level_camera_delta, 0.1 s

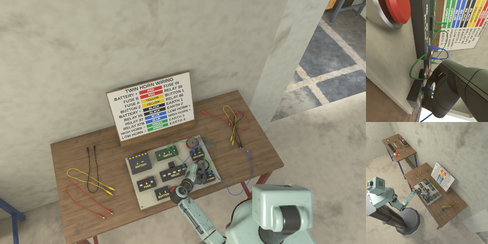R 167 1519 679, 81 54 23, -22 -7 97, 0, tips 20 43 128, 24 68 132, 8 54 76, -14 52 68. Base. Camera 1574, 2 83 56, 100 -3 0

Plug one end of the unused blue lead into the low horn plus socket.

R500500499500500500502t500496500i500503500m500500500r500500500 B500500500
